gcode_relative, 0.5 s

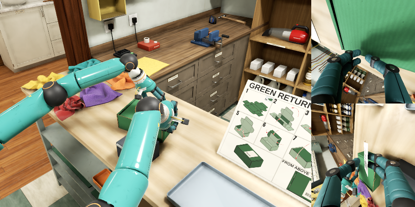R 746 55 1033, 61 47 -64, -51 -39 -77, 13, tips 0 -15 145, 12 15 147, -12 15 147. L 793 264 957, 46 -13 -88, -50 78 -37, 9, tips 0 13 145, 12 -13 146, -12 -12 147. Base. Camera 377 -540 1555, 37 75 -55, 89 -46 -2

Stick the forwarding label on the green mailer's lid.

T1 G91 G1 X0.0 Y0.0 Z0.0 A0.0 B0.0 C0.0 S5.4
T1 M100 (thumb) 0.0 3.7 1.5
T1 M100 (middle) 0.0 -5.9 0.0
T2 G91 G1 X-9.9 Y2.8 Z33.2 A-0.1 B0.3 C-0.3 S23.6
